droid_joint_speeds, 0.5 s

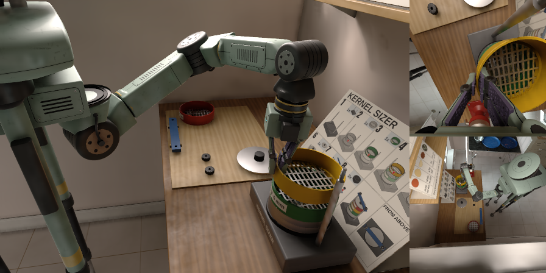R joints -11 114 76 98 63 100 -147, 569 -319 198, -2 2 -100, 82 -58 -2, 6. Torso joints 578. Base. Camera 176 -667 593, 42 73 -54, 87 -49 1

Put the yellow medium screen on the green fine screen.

[0.00, -0.02, 0.03, 0.03, 0.03, -0.03, 0.00, 1.00, 0.000, 0.000, 0.000, 0.000]
